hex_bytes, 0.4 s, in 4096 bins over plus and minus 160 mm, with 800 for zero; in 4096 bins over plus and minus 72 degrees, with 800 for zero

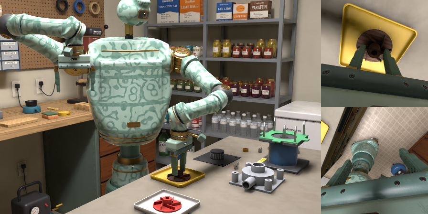R -309 161 1294, 0 100 0, -98 0 -22, 110. L 65 460 1253, -2 100 2, -58 1 -81, 42. Base. Camera 493, 0 18 98, 100 0 0

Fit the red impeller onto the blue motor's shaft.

8008008008008008000007FA7FB70F8008008009EA800800800
